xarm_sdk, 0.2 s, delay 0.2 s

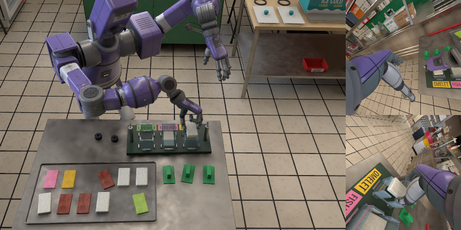R 563 169 923, 33 -16 -93, 45 89 0, 26, tips 14 18 125, 15 74 125, 6 44 67, -10 41 59. L 500 294 1133, 0 0 -100, -100 0 0, 96, tips 15 12 123, 21 -106 124, 4 -106 125, -13 -107 122. Base. Camera 1419 -445 2019, -61 37 -70, 50 87 3
right.set_servo_cartesian([562.6, 169.2, 923.3, 179.9, 21.5, 153.3])
right.set_gripper_position(228)
right.move_thumb(14.4, 18.2, 124.6)
right.move_index(14.9, 74.3, 125.2)
right.move_middle(6.2, 43.6, 67.2)
right.move_ring(-9.8, 41.2, 59.4)
left.set_servo_cartesian([500.2, 294.5, 1132.5, -180.0, 0.0, -90.0])
left.set_gripper_position(850)
left.move_thumb(15.0, 12.0, 123.1)
left.move_index(21.1, -105.7, 124.2)
left.move_middle(4.0, -106.2, 125.3)
left.move_ring(-12.6, -106.9, 121.5)
base.move(0.0, 0.0, 0.0)

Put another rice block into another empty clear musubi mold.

right.set_servo_cartesian([563.8, 169.4, 877.5, 179.9, 21.5, 153.3])
right.set_gripper_position(95)
right.move_thumb(14.4, 23.8, 124.0)
right.move_index(16.0, 69.2, 124.8)
right.move_middle(6.2, 43.6, 67.1)
right.move_ring(-9.8, 41.2, 59.3)
left.set_servo_cartesian([500.3, 294.6, 1132.5, -180.0, 0.0, -89.9])
base.move(0.1, 0.1, 0.0)
